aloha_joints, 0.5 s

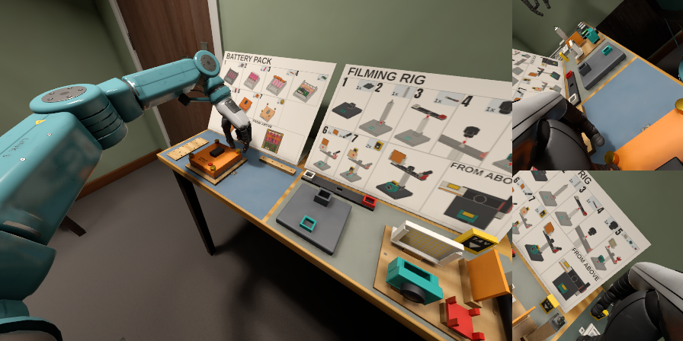R joints 134 75 -67 121 92 -101 46, 478 -332 217, 0 0 -100, 100 0 0, 16, tips 15 25 125, 15 69 126, 6 43 74. L joints 118 42 -92 59 130 -89 -79, 632 266 60, 0 0 -100, 12 99 0, 15, tips 16 -25 124, 15 -68 125, 7 -43 72. Torso joints 97. Base. Head 24 41. Camera 249 34 352, 69 31 -66, 41 -91 0
[2.068, 0.731, -1.607, 1.022, 2.267, -1.550, -1.378, 0.16, 0.016, -0.025, 0.124, 0.015, -0.068, 0.125, 0.007, -0.043, 0.072, 2.346, 1.300, -1.173, 2.118, 1.608, -1.756, 0.807, 0.17, 0.015, 0.025, 0.125, 0.015, 0.069, 0.126, 0.006, 0.043, 0.074, 0.097, 0.000, 0.000, 0.000, 0.421, 0.720]

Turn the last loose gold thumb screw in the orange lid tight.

[2.292, 1.014, -1.684, 1.488, 2.150, -1.278, -0.696, 0.25, 0.015, -0.020, 0.124, 0.015, -0.074, 0.125, 0.007, -0.043, 0.074, 2.339, 1.304, -1.177, 2.122, 1.604, -1.749, 0.807, 0.17, 0.015, 0.024, 0.125, 0.015, 0.069, 0.126, 0.006, 0.044, 0.074, 0.099, 0.000, 0.000, 0.000, 0.421, 0.720]
